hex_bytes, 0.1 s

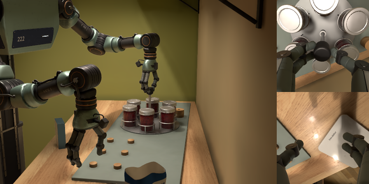R -150 428 1005, 0 100 0, -62 0 -79, 78, tips 0 -48 145, 12 47 147, -12 47 146. L 53 393 1731, -1 100 -1, 65 1 76, 27, tips 0 23 145, 12 -21 147, -12 -22 147. Base. Camera 587, 0 23 97, 100 1 0

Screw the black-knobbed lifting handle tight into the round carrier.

80480180380080080061C8008008008008008008008008007FE7FF7918088017D5B8D8008338008007D08018007D8801800800800
